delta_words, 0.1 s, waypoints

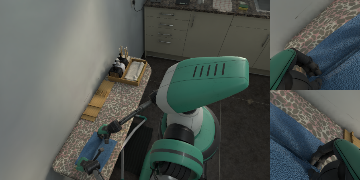R -267 1131 527, -3 100 -4, -94 -1 35, 4, tips 17 41 122, 23 61 125, 6 60 124, -10 43 56, -22 42 51. L -350 1131 344, 1 100 5, 89 2 -45, 2, tips 17 -42 122, 23 -60 125, 7 -58 124, -10 -43 56, -22 -42 51. Base. Camera 1903, -4 76 65, 100 5 0

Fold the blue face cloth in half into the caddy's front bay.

R down 1 tipaway 0 close 4t501514494i499490497m499491497r500500500l500500500 L right 1 down 2 near 1 tipaway 0 close 2t500485494i498512496m499509496r500500500l501501501 B500500500
